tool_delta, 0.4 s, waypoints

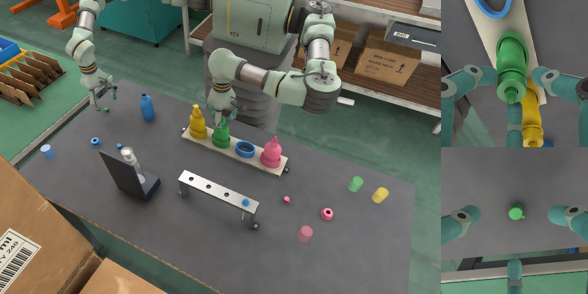R -475 801 871, 0 100 0, -90 0 -45, 77, tips 0 -47 147, 40 23 147, -40 23 147. L 12 722 688, 0 100 0, -23 0 -97, 41, tips 0 29 147, 24 -14 147, -24 -14 146. Base. Camera 861, 1 79 62, 100 -1 0

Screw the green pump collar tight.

R500500500500500500501t500500500i500500501m500500500 L500500500500500375501t500499500i500500500m501500500 B500500500
